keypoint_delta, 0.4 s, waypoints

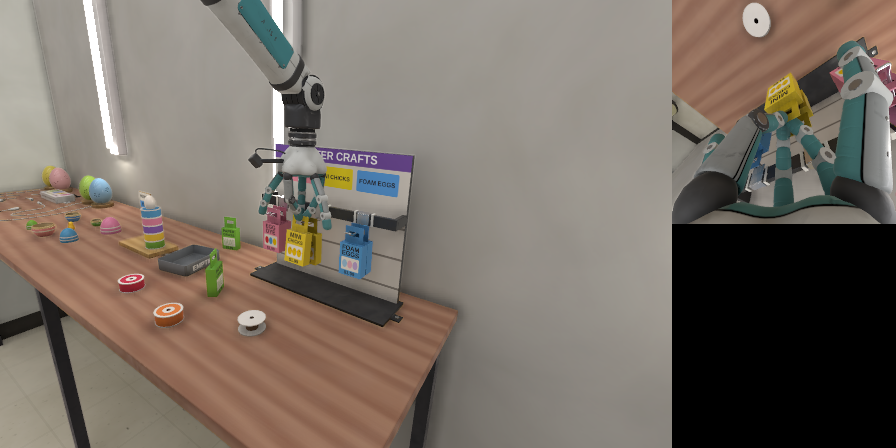R -71 193 703, -1 100 -1, 54 1 84, 0, tips 0 -6 146, 89 -29 145, 6 7 147, -6 7 148, -90 -29 145. Base. Camera 422, 1 29 96, 100 -4 0

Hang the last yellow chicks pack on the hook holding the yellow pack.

R508501511492498491496500499t500511493i500500500m490490492r510488491l499500500
